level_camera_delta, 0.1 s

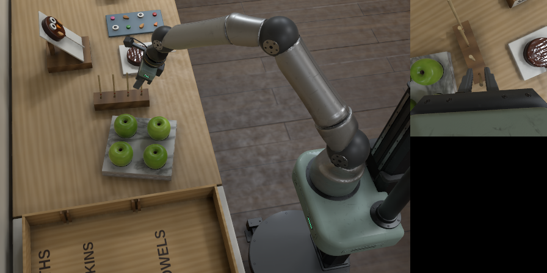R -142 1286 1077, -39 92 5, 14 0 99, 24. Camera 1389, 5 83 56, 100 -6 0

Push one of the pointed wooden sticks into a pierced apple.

R500499500500500500476
